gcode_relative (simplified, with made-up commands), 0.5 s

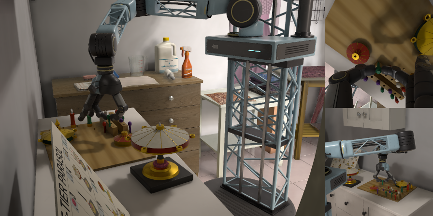R 673 -124 887, 0 1 -100, 45 -89 0, 11, tips 0 -19 158, 30 108 170, 0 15 160, -30 106 171. Base. Camera 1204 898 1283, -58 -76 -30, -79 61 -2

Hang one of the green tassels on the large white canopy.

G91 G1 X4.5 Y90.6 Z40.6 A0.1 B0.0 C20.2 S0.0
